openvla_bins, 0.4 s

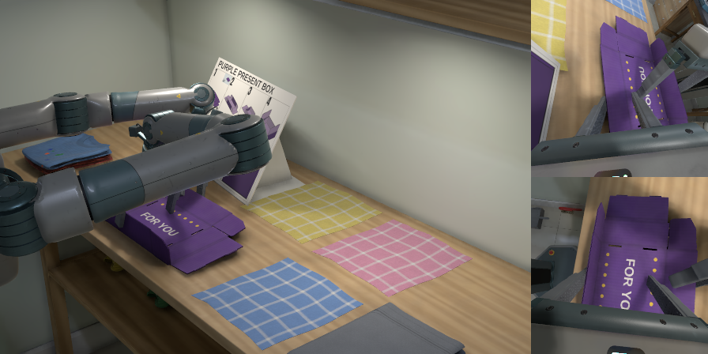R -289 89 2074, -23 77 59, 79 -21 57, 128. L -188 45 2156, -8 95 -30, -69 -27 -68, 55. Base. Camera 1754, -3 -91 -41

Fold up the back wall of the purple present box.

129 135 131 128 128 129 255 128 129 128 128 128 128 104 128 128 128
